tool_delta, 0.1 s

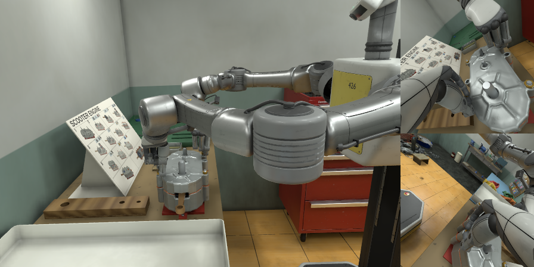R 1 350 895, 0 100 2, 13 2 -99, 0, tips 18 39 122, 19 61 123, 7 48 73, -11 44 65. L -129 351 749, 0 100 -2, 34 -2 -94, 0, tips 18 -42 122, 20 -62 122, 7 -47 73, -10 -44 65. Base. Camera 1243, -1 30 96, 100 4 0

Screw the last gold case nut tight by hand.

R498501501499500551500t501510497i501491496m500500497r500501497 L498499499501500552500t501493497i500506498m500500497r500499497 B500500500
